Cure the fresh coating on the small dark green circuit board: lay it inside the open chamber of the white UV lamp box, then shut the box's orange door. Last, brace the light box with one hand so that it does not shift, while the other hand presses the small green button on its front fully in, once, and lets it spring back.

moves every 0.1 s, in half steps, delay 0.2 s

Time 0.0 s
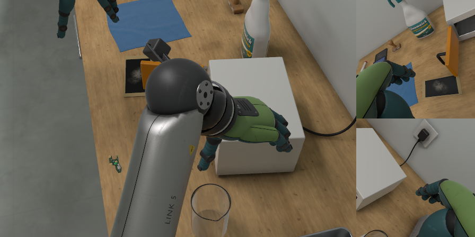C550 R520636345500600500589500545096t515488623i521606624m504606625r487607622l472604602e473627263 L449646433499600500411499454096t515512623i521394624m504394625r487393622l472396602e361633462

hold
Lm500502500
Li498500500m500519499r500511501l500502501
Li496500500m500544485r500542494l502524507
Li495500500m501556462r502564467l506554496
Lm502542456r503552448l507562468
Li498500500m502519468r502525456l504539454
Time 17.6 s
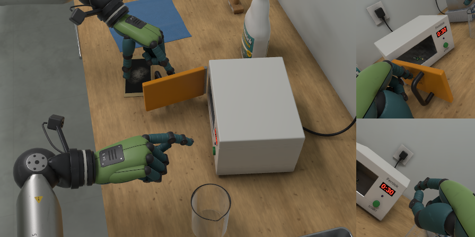C550 R491667357563577513575436516000t533578595i529610621m505540564r490538559l478538554e453659262 L481675420518593469406526523071t515512623i515395624m506457575r490460566l479461559e367641456

L532504447515474487500
L536502457515474490500
L535502467516476493500
L531502477514480497500
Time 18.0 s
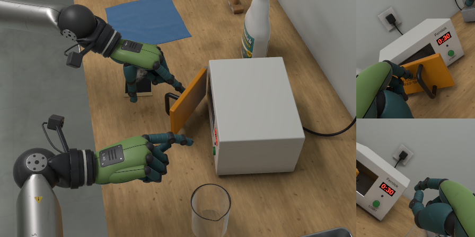C550 R491667357563577513575436516000t533578595i529610621m505540564r490538559l478538554e453659262 L487676408533593485407535508071t515512623i515395624m506457575r490460566l479461559e371651449

L523502486510486499500
L513500493507490499500
L506500497
hold
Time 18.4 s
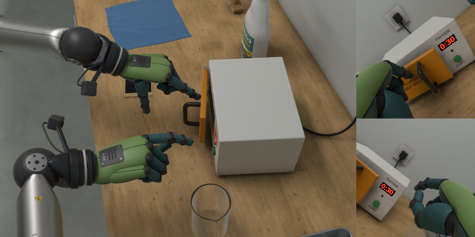C550 R491667357563577513575436516000t533578595i529610621m505540564r490538559l478538554e453659262 L493676404537593497407537499071t515512623i516395624m506457575r490460566l479461559e377656441

hold
hold
L504500501
L510500501
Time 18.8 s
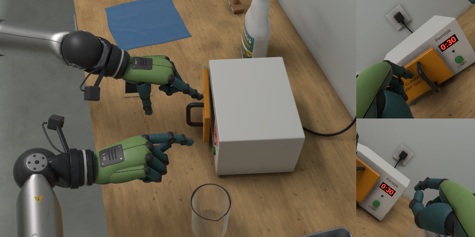C550 R491667357563577513575436516000t533578595i529610621m505540564r490538559l478538554e453659262 L493676403538593499407537498071t515512623i516395624m506457575r490460566l479461559e377657441

L508500500i499500500
hold
hold
Li500498499
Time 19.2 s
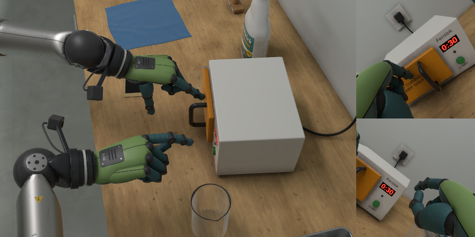C550 R491667357563577513575436516000t533578595i529610621m505540564r490538559l478538554e453659262 L495676404538593499407538498071t515512623i515396624m506457575r490460566l479461559e378656441

hold
hold
hold
Li500497499
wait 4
Li500498499
Li500497499
Li500498499
hold
L494500500
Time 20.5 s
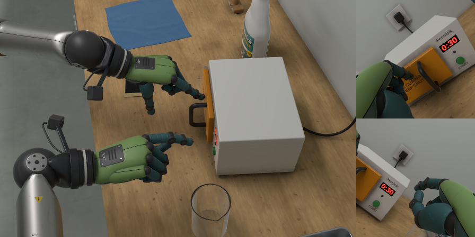C550 R491667357563577513575436516000t533578595i529610621m505540564r490538559l478538554e453659262 L495676404537593499407537498071t515512623i515396624m506457575r490460566l479461559e379656441

L486496500
L482480499
L489458497
L510440487
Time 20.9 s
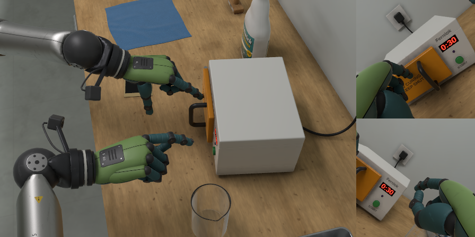C550 R491667357563577513575436516000t533578595i529610621m505540564r490538559l478538554e453659262 L493675403537593499407537498072t515512623i515394623m506457575r490460566l479461559e377656442

L537432471500502503500
R504506510 L565440463501506510500
R510514527 L585456460504510518500
R512538540 L597468461504514524500
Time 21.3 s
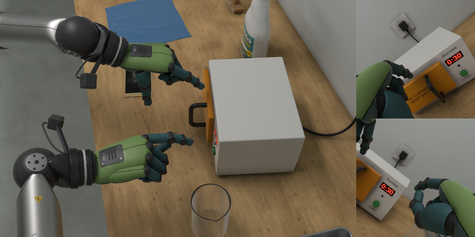C550 R491667357563576513575436516000t533578595i529610621m505540564r490538559l478538554e453660263 L497662399536593498407536499072t515512623i515394623m506457575r490460566l479461559e389651439

R512568542e488518533 L602472462503516525500
R510582541e485518533 L596476468503516525500
R509578542e485518535 L589484472504516524500
R509570540e485516535 L580494475504514524500
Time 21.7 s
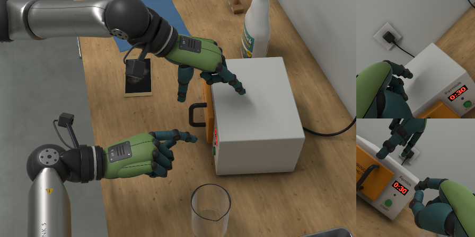C550 R494678365563577513575436516000t533578595i529610621m505540564r490538559l478538554e451663271 L517656391518598498402518510072t515512623i515394623m506457575r490460566l479461559e414635427

R509558523e487512521 L561512481503512520500
R506546508e492508509 L540522488503510514500e539450440
R503524503e496504501 L518518496e517474472
hold
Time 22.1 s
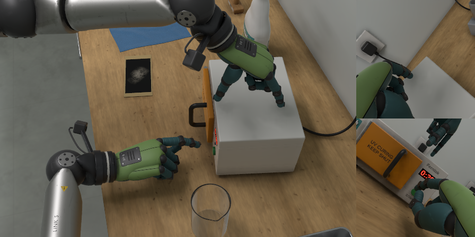C550 R496692372563577513575436516000t533578595i529610621m505540564r490538559l478538554e448666276 L532656386501600499402501521072t515512623i515394623m506457575r490460566l479461559e428620410

hold
hold
L501500501
hold
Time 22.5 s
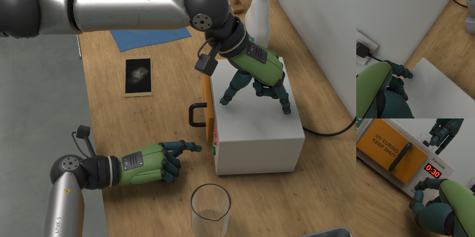C550 R496694372563576513575436516000t533578595i529610621m505540564r490538559l478538554e448666276 L533657386500600500402500522072t515512623i515394623m506457575r490460566l479461559e428619409

hold
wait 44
R508498494 L500512500
R515496487 L500524500e497500506
R515496490 L500526500e499500507
